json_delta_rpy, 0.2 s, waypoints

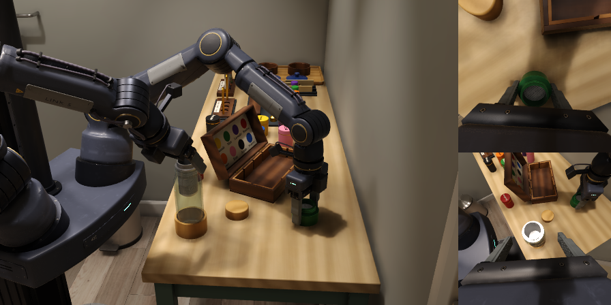R 378 -1 199, 7 60 -80, 99 -16 -3, 95. L 616 163 19, 0 0 -100, 33 94 0, 62. Base. Camera 813 -777 672, -34 82 -46, 93 37 -2

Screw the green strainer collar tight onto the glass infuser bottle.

{"right": {"position": {"x": 3.8, "y": -24.2, "z": -23.7}, "rotation": {"roll": 12.1, "pitch": -1.4, "yaw": 5.4}, "grip": 0.89}, "left": {"position": {"x": 0.2, "y": -0.1, "z": 0.0}, "grip": 0.48}, "base": {"forward": 0.0, "left": -0.1, "turn_left": 0.0}}
